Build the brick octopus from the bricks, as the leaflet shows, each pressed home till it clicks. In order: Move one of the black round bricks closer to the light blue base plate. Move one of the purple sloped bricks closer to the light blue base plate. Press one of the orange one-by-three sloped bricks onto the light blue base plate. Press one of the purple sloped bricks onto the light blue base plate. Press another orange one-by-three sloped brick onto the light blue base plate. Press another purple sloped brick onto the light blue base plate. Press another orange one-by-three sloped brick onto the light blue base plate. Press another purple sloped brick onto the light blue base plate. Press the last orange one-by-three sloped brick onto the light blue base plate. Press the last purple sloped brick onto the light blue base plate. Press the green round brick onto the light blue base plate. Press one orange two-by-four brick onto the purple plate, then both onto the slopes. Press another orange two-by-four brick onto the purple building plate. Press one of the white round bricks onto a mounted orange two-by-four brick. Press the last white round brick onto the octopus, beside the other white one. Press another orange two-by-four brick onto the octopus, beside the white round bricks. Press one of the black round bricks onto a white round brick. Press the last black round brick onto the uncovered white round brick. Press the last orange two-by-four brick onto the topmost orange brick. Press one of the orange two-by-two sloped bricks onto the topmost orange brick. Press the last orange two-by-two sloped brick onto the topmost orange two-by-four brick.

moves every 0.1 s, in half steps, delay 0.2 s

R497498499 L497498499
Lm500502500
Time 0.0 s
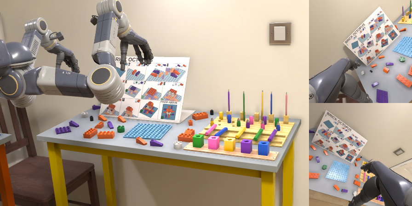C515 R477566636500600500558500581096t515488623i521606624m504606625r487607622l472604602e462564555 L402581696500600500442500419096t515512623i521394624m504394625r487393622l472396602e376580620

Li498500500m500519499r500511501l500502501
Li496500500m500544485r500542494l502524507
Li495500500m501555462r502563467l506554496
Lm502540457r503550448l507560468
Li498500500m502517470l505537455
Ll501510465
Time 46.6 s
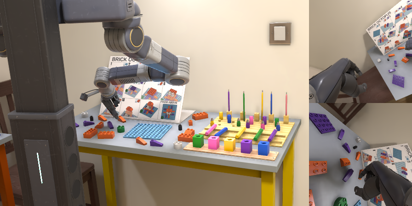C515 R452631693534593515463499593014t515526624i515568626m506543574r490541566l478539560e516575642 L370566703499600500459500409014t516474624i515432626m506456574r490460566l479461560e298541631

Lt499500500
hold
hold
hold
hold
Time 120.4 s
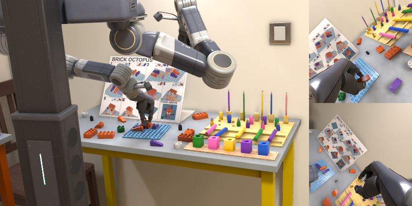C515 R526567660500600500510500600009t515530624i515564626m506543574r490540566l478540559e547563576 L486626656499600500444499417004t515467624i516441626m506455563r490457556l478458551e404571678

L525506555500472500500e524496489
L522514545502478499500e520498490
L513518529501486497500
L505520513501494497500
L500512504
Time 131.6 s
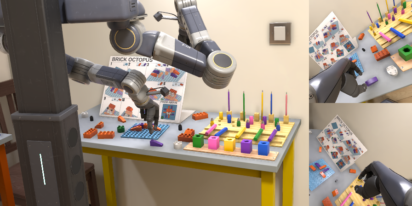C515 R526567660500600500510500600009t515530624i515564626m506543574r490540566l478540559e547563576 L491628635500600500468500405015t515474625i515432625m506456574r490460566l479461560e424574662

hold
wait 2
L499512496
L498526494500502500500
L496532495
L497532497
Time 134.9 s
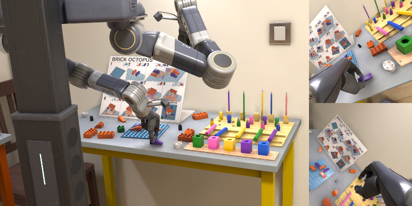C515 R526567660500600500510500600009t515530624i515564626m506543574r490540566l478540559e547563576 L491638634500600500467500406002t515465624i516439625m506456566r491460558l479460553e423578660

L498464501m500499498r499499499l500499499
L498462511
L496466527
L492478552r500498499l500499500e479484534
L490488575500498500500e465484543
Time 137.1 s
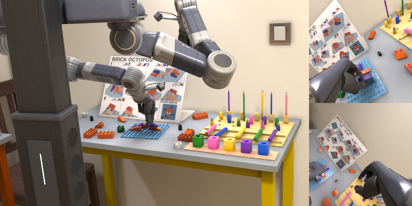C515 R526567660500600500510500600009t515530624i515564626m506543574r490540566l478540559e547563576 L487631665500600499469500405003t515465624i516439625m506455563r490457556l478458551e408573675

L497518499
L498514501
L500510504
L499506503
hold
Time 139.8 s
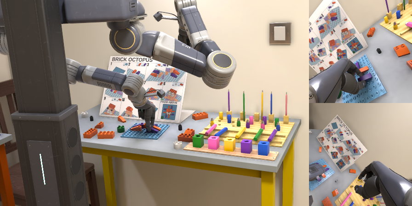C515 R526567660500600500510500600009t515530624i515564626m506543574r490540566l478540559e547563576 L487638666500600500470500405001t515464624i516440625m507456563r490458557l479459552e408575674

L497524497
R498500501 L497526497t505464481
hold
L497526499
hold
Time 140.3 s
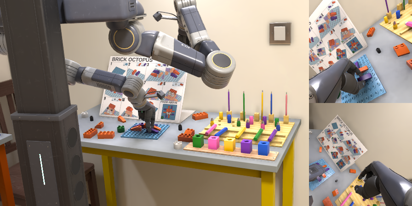C515 R526567659500600500510500600009t515530624i515564626m506543574r490540566l478540559e546563576 L487639666501600501470501405001t515464624i516441625m507455563r490457556l478458551e408576673

hold
L497514497
L497506497t504472487i505527487
L497504499498500501500t501490497i502510497
Lt500501500i500499500
Lt500502500i500498500
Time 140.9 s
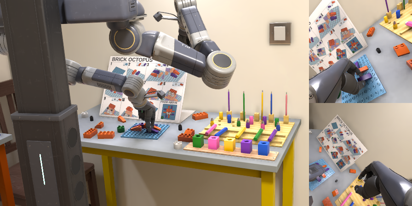C515 R526567660500600500510500600009t515530624i515564626m506543574r490540566l478540559e547563576 L487638666500600500470500405002t515464624i516440625m507455563r489457556l478458551e408576673

Lt500503500i500497500
hold
Li499497500
hold
Li499496501
L497498497i499496501
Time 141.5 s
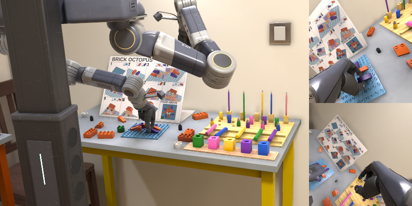C515 R526567660500600500510500600009t515530624i515564626m506543574r490540566l478540559e547563576 L487638666500600500470500405007t515468624i516439625m507455563r489457556l478458551e408576673

L497492497
L497484499e504490505
L497474499i500499500e504486509
L497468499t500502500i500501500m500500502r500501502l500501501e503486507
L497468499i500502500m500502506r500500504l501502505
L499472498m500501504r500501505l500501503
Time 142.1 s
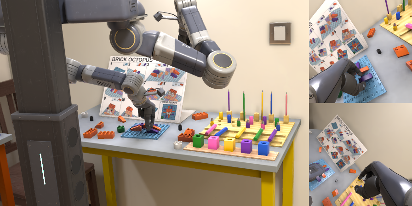C515 R526567660500600500510500600009t515530624i515564626m506543574r490540566l478540559e547563576 L487635666500600500470500405009t515469624i515435625m507455563r489457556l478458551e408574674

L497478499i500501500m500501506r501503505l501502505
L492470507500502500500m500499504r501502504l501501504
L485462521500508500500t501504501i500496500m500499504r500502503l501501504
L469464542500516500500m500500502r500500502e450478537
L455472560500522500500m499500502r500500502e425476544
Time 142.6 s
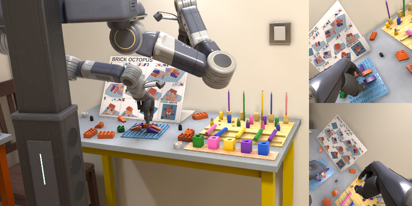C515 R526567660500600500510500600009t515530624i515564626m506543574r490540566l478540559e546563576 L486627666500600500469500405009t514470624i515436626m507456570r490460563l479461557e407572676

L446482572500526500500t500502500m499500502l500500501e406480541
L445490575500530500500e400482530
L446494572500532500500e401480521
L448496571500530500500m500501501e405478515
L449498573500530500500e411476509
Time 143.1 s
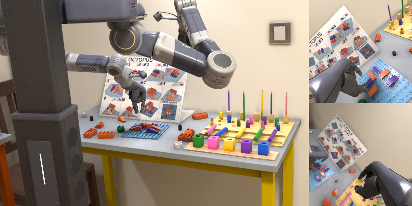C515 R526567660500600500510500600009t515530624i515564626m506543574r490540566l478540559e547563576 L476621681500600500452500412016t515474625i515432626m506456573r490460565l479461559e386566686

L449500573499530498500e418472504
L447504574499530498500
L446510572500528500500
L455518562502524499500
L466526545502518499500
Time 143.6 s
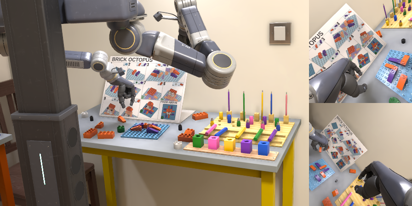C515 R526567660500600500510500600009t515530624i515564626m506543574r490540566l478540559e547563576 L461621704500600499426500432016t515475625i515432626m506457574r490460566l479461560e362559688

L479528528500510500500
L489526511500504500500
L496516501
hold
hold
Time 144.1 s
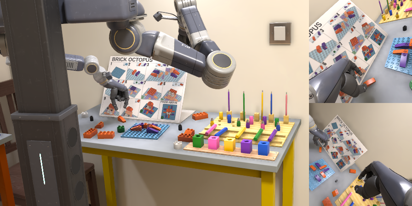C515 R526567660500600500510500600009t515530624i515564626m506543574r490540566l478540559e547563576 L453628715500600500418500443016t515475625i515432626m506457574r490460566l479461560e355558686

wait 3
L499500496
hold
hold
L499498498
Le504490505
hold
hold
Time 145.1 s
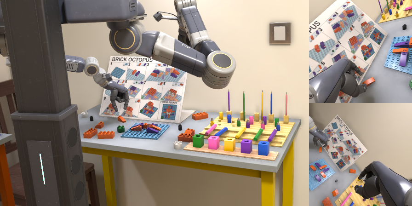C515 R526567660500600500510500600009t515530624i515564626m506543574r490540566l478540559e547563576 L453629715500600500418500443016t515475625i515432626m506457574r490460566l479461560e356559686

L497514497
L497528497500498500500
L497532497
L499530498
L499528498
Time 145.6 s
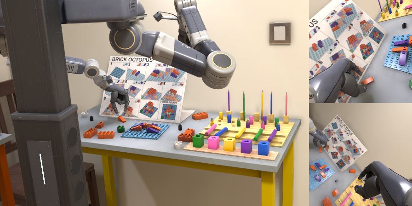C515 R526567660500600500510500600009t515530624i515564626m506543574r490540566l478540559e547563576 L453632714500600500418500443016t515475625i515432626m506457574r490460566l479461560e356560686

L497524499
L497518499
L497512499
hold
hold
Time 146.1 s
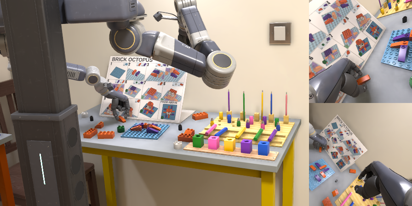C515 R526567660500600500510500600009t515530624i515564626m506543574r490540566l478540559e547563576 L453639714500600500418500443016t515475625i515432626m506457574r490460566l479461560e357564684

Lt500495500i500505500
Lt500494500i500506500
Lt500494500i500506500
Lt500495500i501506500
Lt500495500i501506500
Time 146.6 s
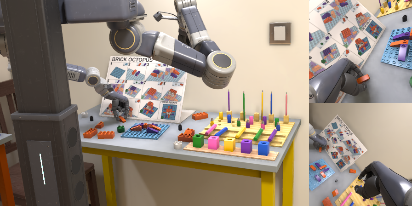C515 R526567660500600500510500600009t515530624i515564626m506543574r490540566l478540559e547563576 L453640714500600500418500443009t515470625i515436626m506457574r490460566l479461560e358565684

Lt500495500i501506500
Lt500496498i500505498
Lt501492497i501508497m500500498r500499498l500500498
Lt501488495i502512495m500500497r500500497l501500497
Lt501488496
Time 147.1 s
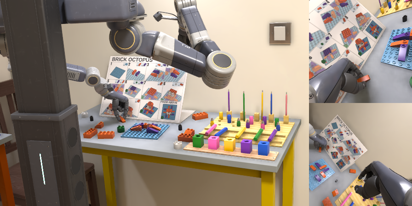C515 R526567660500600500510500600009t515530624i515564626m506543574r490540566l478540559e547563576 L453640714500600500418500443004t515468625i516441626m506457574r490460566l479461560e357565684

Lt501488496m500500497r500500497l501499497
Lt501488497m500500497r500500497
Lm500500497l500500498
Lm500500497r500500497l500500498
hold
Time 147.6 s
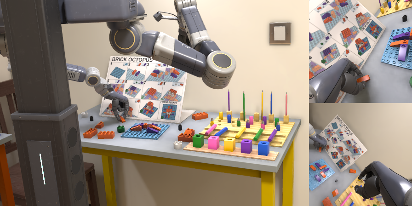C515 R526567660500600500510500600009t515530624i515564626m506543574r490540566l478540559e547563576 L453640714500600500418500443003t515467624i516441625m506457569r491460561l479460555e357565684

Lm500500497r499499497l500499498
L499492498
L499484498m500500497l500499498
L497478499
L497472499m500499498r500499499l500499499e498480507
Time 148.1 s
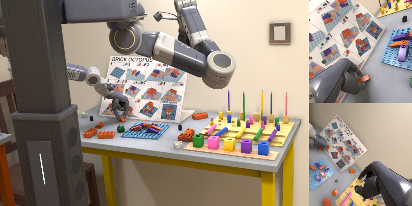C515 R526567660500600500510500600009t515530624i515564626m506543574r490540566l478540559e547563576 L453639714500600500418500443003t515467624i516441625m506456566r490459557l478459552e357565684

L497466499
L499464496
L504460488500504500500r500498499
L510458477500510500500
L520466458500520500500
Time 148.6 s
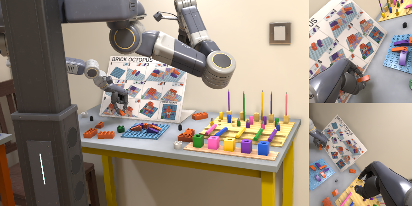C515 R526567660500600500510500600009t515530624i515564626m506543574r490540566l478540559e546563576 L453630714500600500418500443003t515467624i516441625m506455563r490458556l478458551e356560686

L528478440500530500500e515480511
L532488434500534500500e520482512
L532496434500534500500e525490510
L530498435500536500500e529494508
L530498435500536500500e529494508
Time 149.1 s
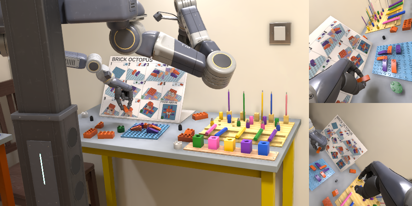C515 R526567660500600500510500600009t515530624i515564626m506543574r490540566l478540559e547563576 L460624700500600500407500464003t515467624i516441625m506455563r490457556l478458551e358555688

L529498437500534500500e531494507
L529498437499536498500
L529498437499536498500
L529500437498534501500
L530502435498534501500
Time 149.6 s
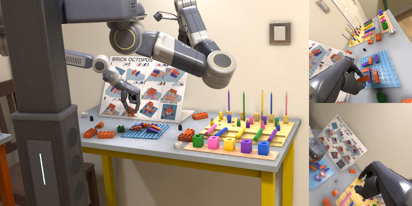C515 R526567660500600500510500600009t515530624i515564626m506543574r490540566l478540559e547563576 L468624685500600500400500495003t515467624i516441625m506455563r490457556l478458551e367553690

L532504432499534498500e547508499
L526514440500530500500t502488496
L521522453500522500500
L513526472499514498500
L503524486
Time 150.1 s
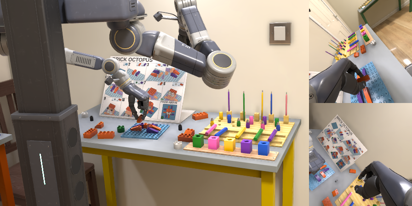C515 R526567660500600500510500600009t515530624i515564626m506543574r490540566l478540559e547563576 L478626666499600500404499529003t515466624i516441625m506455563r490457556l478458551e379555690

L498514494500502500500
L499504496
hold
hold
L496506500502498499500
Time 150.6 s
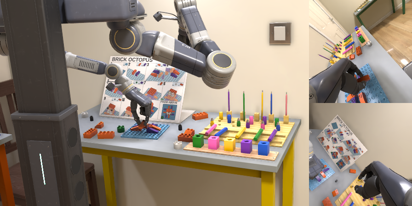C515 R526567660500600500510500600009t515530624i515564626m506543574r490540566l478540559e547563576 L479631663500600499406500533003t516466624i516441625m506455563r490457556l478458551e382559689

L494512500502496499500
L496512500500496500500
L498512501
L497516499
L497516499e504504499
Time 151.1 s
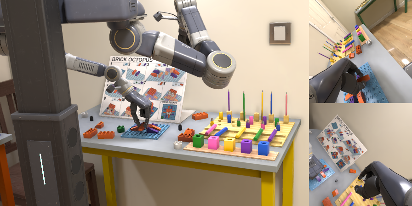C515 R526567660500600500510500600009t515530624i515564626m506543574r490540566l478540559e547563576 L479633664500600500405500531003t516466624i516441625m506455563r490457556l478458551e382560689

L502514499
L505510502
L503506501
L500502500
L499500498499496498500
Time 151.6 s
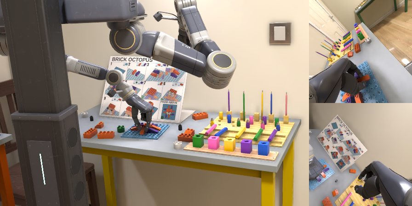C515 R526567660500600500510500600009t515530624i515564626m506543574r490540566l478540559e547563576 L480637664500600500405500531003t516466624i516441625m506455563r490457556l478458551e383562688

hold
L499500496502500499500
L497500497502504499500
L495498498500504500500
hold
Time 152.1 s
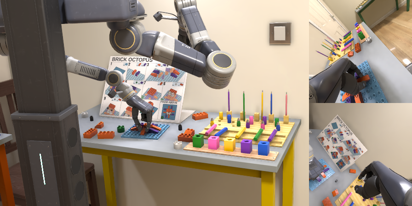C515 R526567660500600500510500600009t515530624i515564626m506543574r490540566l478540559e547563576 L480638664500600500405500530003t516466624i516441625m506455563r490457556l478458551e383562688

L496500501500498500500
L496500501500496500500
L498500501
L501500502
L502500499500502500500
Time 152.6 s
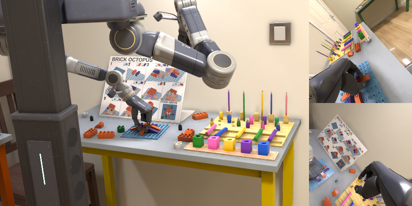C515 R526567660500600500510500600009t515530624i515564626m506543574r490540566l478540559e547563576 L480638664500600500405500530003t516466624i516441625m506455563r490457556l478458551e383563688

L502500495500506500500
L499500496500502500500
L495502498
L495502498500498500500
hold
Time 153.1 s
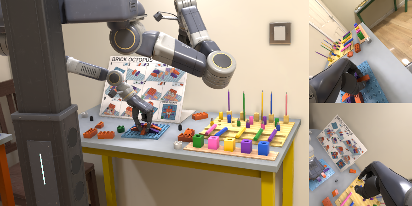C515 R526567660500600500510500600009t515530624i515564626m506543574r490540566l478540559e547563576 L480638664500600500405500531003t516466624i516441625m506455563r490457556l478458551e384563688

hold
Lt502485495i502516494r500500501
Lt504474490i505527488m500500501r500501502l501501501
L495506498t505464482i507536480r500501501
L496512500t506464482
L496518500m500500499r500499499l500499499
L497520499i508536479
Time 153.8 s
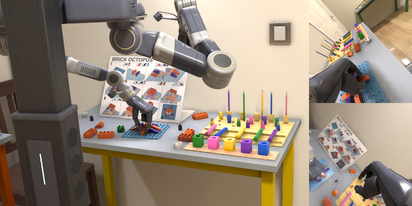C515 R526567660500600500510500600009t515530624i515564626m506543574r490540566l478540559e547563576 L480638664500600500405500531002t516466624i516441625m506455564r490457557l478459552e383563687

L495524498e506506498
L495526498t504464481
L496528500
hold
hold
